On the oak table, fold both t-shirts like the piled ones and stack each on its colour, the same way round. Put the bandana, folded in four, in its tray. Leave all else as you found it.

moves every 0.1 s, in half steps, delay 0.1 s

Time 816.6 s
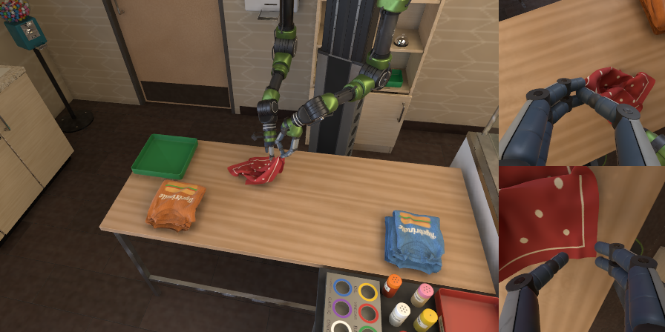C547 R508786535499600503489497599035t500473645i512525647m488525647e533695626 L520743492469587463423500564000t500501639i512496645m488500643e619696554

hold
hold
hold
hold
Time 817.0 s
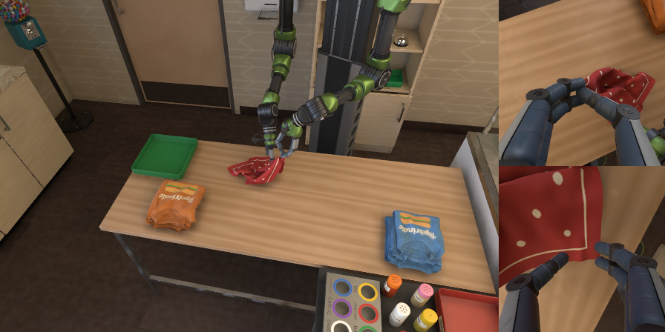C547 R508788534500600504491496600035t500473645i512525647m488525647e532696624 L520743492469587463423500564000t500501639i512496645m488500643e619696554

R502508500
R502518498500502500500
R502522498
R500522498
R500518500500502500500
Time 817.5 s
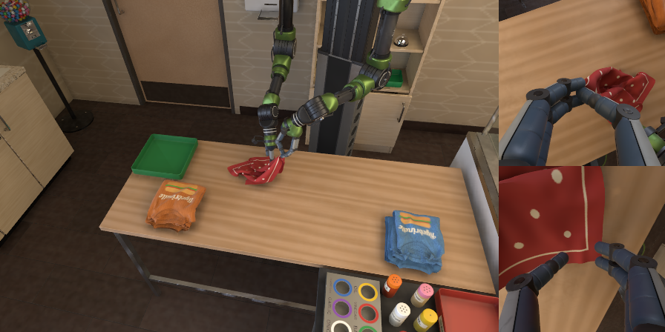C547 R508790533500600504492496600035t500473645i512525647m488525647e531696622 L520743492469587463423500564000t500501639i512496645m488500643e619696554

R500516500
R502510502
R502508502
hold
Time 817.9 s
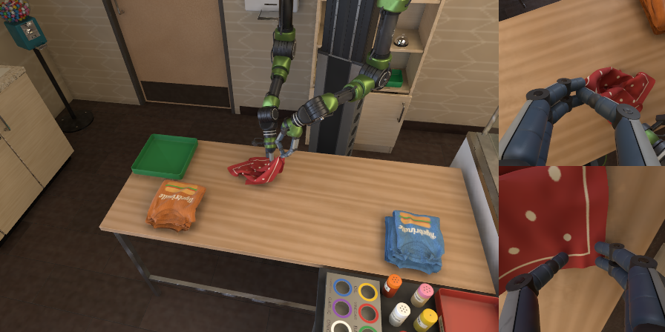C547 R508793533500600504493496600035t500473645i512525647m488525647e531696621 L520743492469587463423500564000t500501639i512496645m488500643e619695554

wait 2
R502504502i500499500m500499500
R502504500502500500500t500505499i500494499m500494499
Rt500515495i500487496m500487496
R502504500t500524491i500480493m500480493
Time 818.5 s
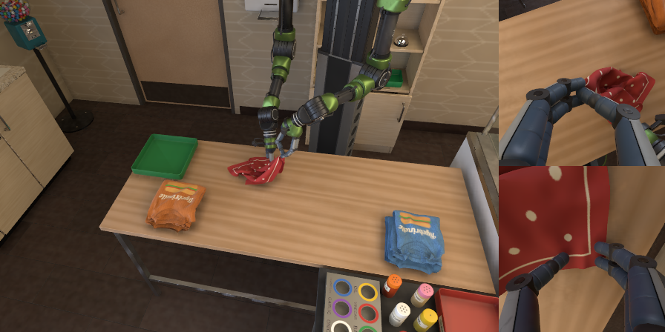C547 R508793533500600503493497600032t500475645i512524647m488524647e531696621 L520743492469587463423500564000t500501639i512496645m488500643e619696554

R500500498502500502500t500526487i500478491m500478491
R500498496t500517492i500484494m500484494
R502498496502500500500t500507499i500492499m500492499
R502500498502500500500t500503501i500496500m500495500
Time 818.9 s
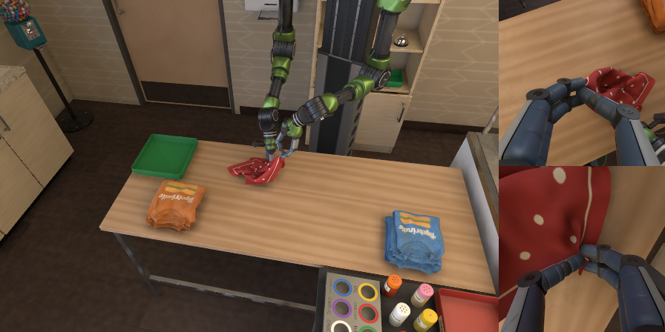C547 R508794532499600505493495600000t500496637i512506641m488507641e530696619 L520743491469587463423500564000t500501639i512496645m488500643e619696554

R502500498t500503501i500496500m500496500
R502500498502500500500
R502498496504500500500t500501501i500497500m500497500
Rt500503500i500495499m500495499
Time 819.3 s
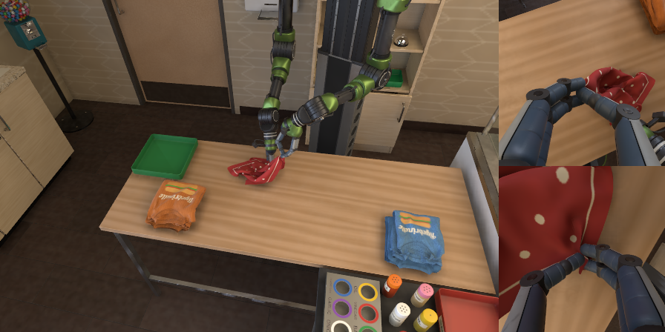C547 R509794532500600506493494600000t500495640i512507644m488507644e530695618 L520743492469587463423500564000t500501639i512496645m488500643e619696554

R502498496504500502500t500504499i500494498m500493498
Rt500507497i500492496m500491496
R502500496504500502500t500511495i500489495m500488495
R500500496504500500500t500514493i500486494m500486494
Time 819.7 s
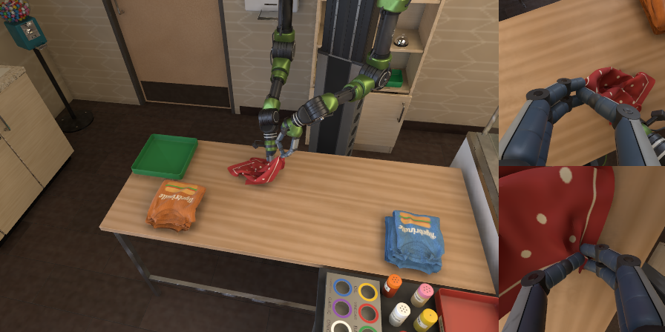C547 R509794531499600508493492599000t500495641i512506644m488507644e530695617 L520743492469587463423500564000t500501639i512496645m488500643e619696554

R502500496506500499500t500519489i500482491m500482491
R502500498t500520488i500481490m500481490
Rm500480490
Ri500481490
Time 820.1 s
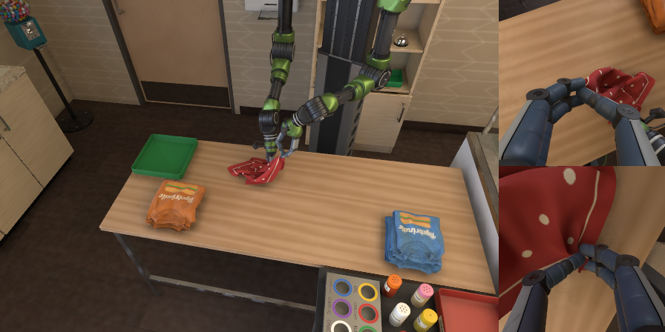C547 R509794530499599511493489599000t500496641i512505644m488506645e529695615 L520743492469587463423500564000t500501639i512496645m488500643e619696554

hold
hold
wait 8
R498484502498498500500 L502498500
R496470502496496500500 L502496500
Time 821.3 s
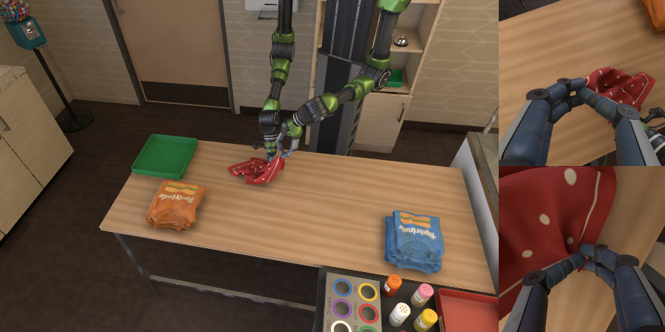C547 R509794530499599511493489599000t500496641i512505644m488506645e529695615 L520743492469587463423500564000t500501639i512496645m488500643e619696554

R494458503494496503500 L504494500
R492454505492494503500 L504494502
R493452507492494503500 L506494501
R492452505492494501500 L506494501
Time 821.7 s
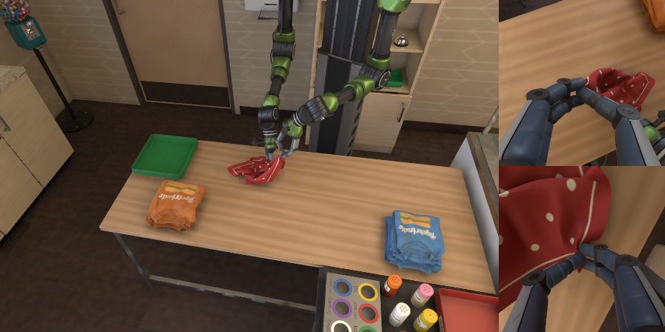C547 R508788530498600508490492599000t500496641i512505644m488506645e530695618 L520743491469587463423500564000t500501639i512496645m488500643e619696554

R492452505492492501500 L506492499
R492452503490492501500 L508492499
R492452505490490503500 L508490499
R494452505490490503500 L510490501
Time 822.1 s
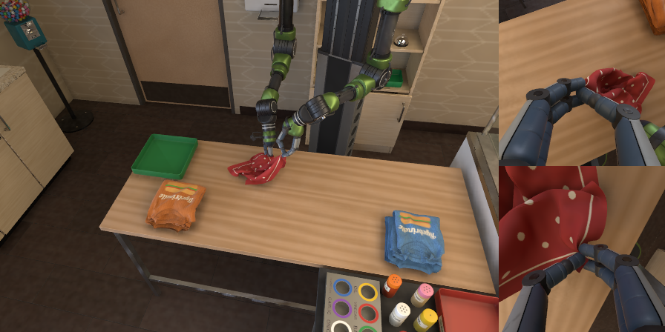C547 R506780531497600503486497599000t500496641i512505644m488506645e532696623 L521742491469587463423500564000t500501639i512496645m488500643e620695555

R494452505490490505500 L510490501
R494454505490490505500 L510490499498500500500
R492454503490490505500 L512490499
R492454505490490505500 L512490499
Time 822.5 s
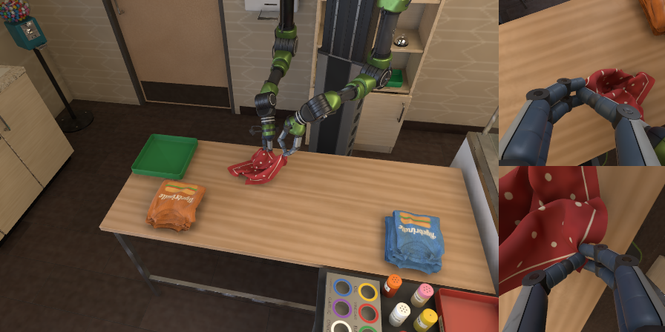C547 R505773531495600497481502598000t500496641i512505644m488506645e533695628 L523740491469587462423500564000t500501639i512496645m488500643e620695555

R492452503490488505500 L514490499
R492454503491488507500m500480489 L514488499498500502500
R494454503491488507500 L516486499
R494454503491488507500 L516486501498500502500
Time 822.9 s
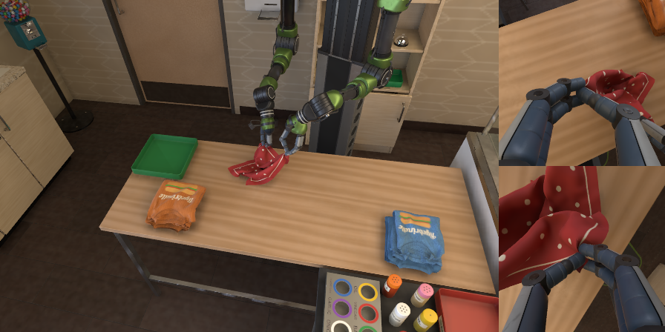C547 R503765531492599491474507596000t500496641i512505644m488506645e535695632 L525739490468587462423500564000t500501639i512496645m488500643e622695557

R492454503491486509500 L518486500
R492454505491486509500 L518486498498500502500
R492454503491486511500 L520486498
R492454503491486511500t500520488 L520486498498500502500
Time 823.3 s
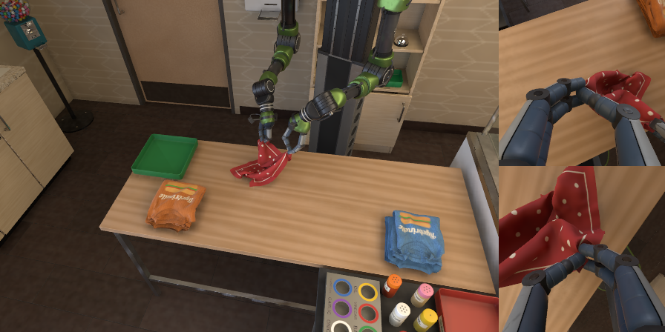C547 R502758531488598485466510594000t500496641i512505644m488506645e537695635 L528737490467586461423500564000t500501639i512496645m488500643e623695558

R494454503491486511500 L520486498496500502500
R494454503491484511500 L520484498
R494454503491484511500 L522484498496500502500
R492454503491484513500 L524484498
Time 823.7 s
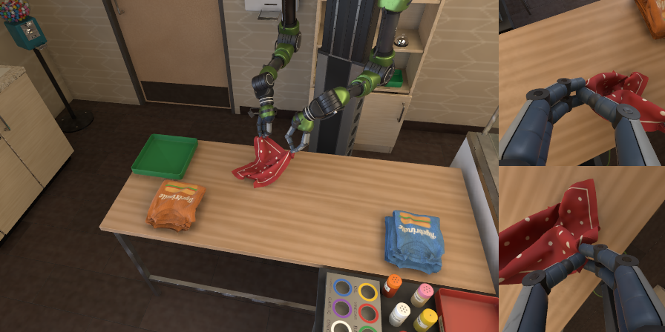C547 R501751531484597480459512590000t500496641i512505644m488506645e538694637 L530735489466585460423500564000t500501639i512496645m488500643e624695560

R492454503491484513500 L524484498496500502500
R492454503491484515500 L526484498
R494454503491482515500 L526482496496500502500
R494456503491482517500 L526484498496500502500
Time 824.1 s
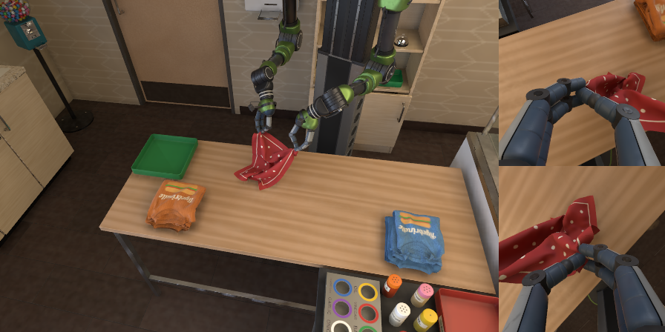C547 R499744531479594474451513586000t500496641i512505644m488506645e539694639 L534732489465584458423500564000t500500639i512497644m488500643e626695562

R492456501491482517500 L526482496496500504500
R492456501491482517500 L528480498
R492456503492482519500 L530480497496500502500
R494454503492482519500 L530480497496500502500
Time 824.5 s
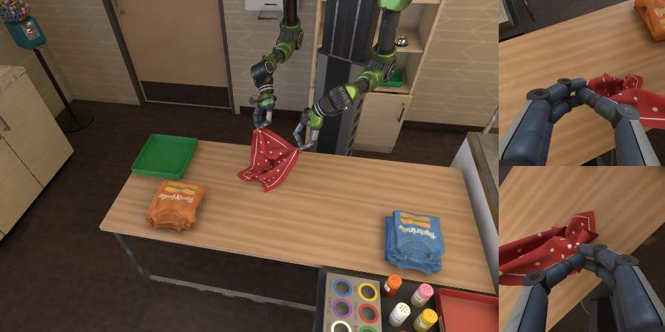C547 R498737531474591467441512580000t500496641i512504644m488506645e540693641 L538729488464583457424500564000t500500639i512497644m488500643e628694565

R494456503492482521500 L530480497494500505500
R494456501492482521500 L532480495
R492456501494482523500 L532478495494500505500
R492456501494482523500 L534478495
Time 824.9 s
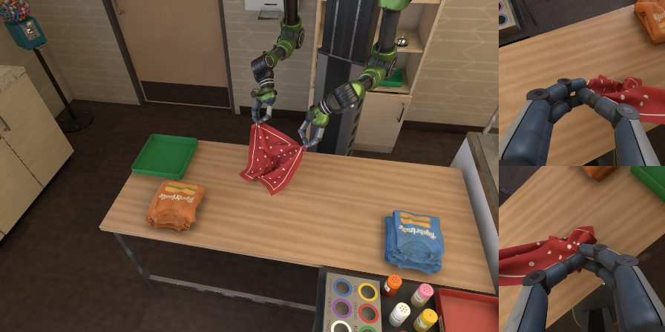C547 R497730531468586460432508573000t500496641i512504644m488506645e542693642 L542726487462581455424500565000t500500639i512497644m488500643e629694568

R492456501494482523500 L534478495496500504500
R494460501494482523500 L532478495496500502500
R496470500 L524484498496498502500
R498482502497492510500
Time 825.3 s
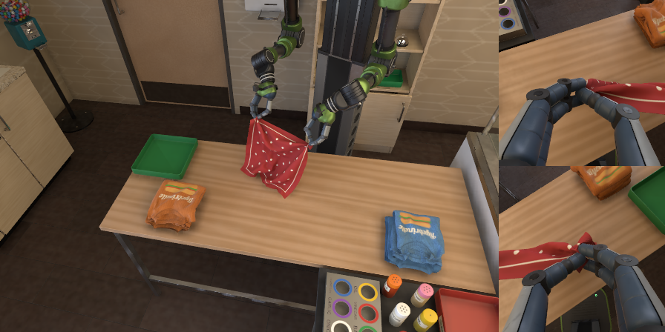C547 R495723531461580454424501565000t500496641i512504644m488506645e543692644 L548723486461579453424500564000t500500639i512497644m488500643e629693572

hold
hold
hold
hold
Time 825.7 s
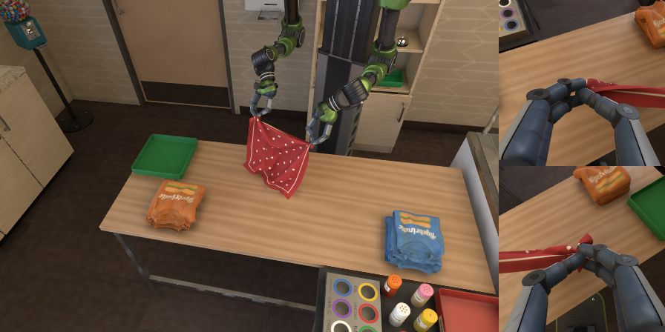C547 R495722531460579453423500564000t500496641i512504644m488506645e543692644 L548722486461579453423500564000t500500639i512497644m488500643e630692573

hold
hold
hold
hold
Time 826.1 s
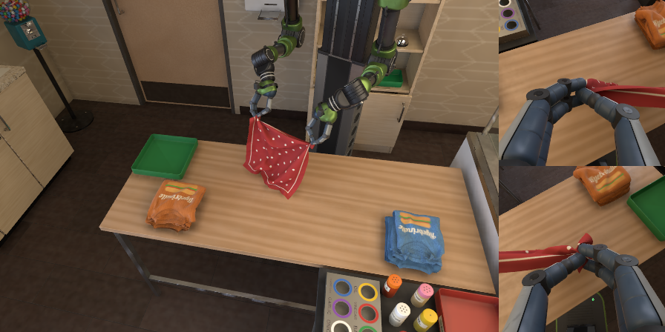C547 R495722531460579453423500564000t500496641i512504644m488506645e543692644 L548722486461579453423500564000t500500639i512497644m488500643e630692573

hold
hold
hold
hold
R500498502 L502496502
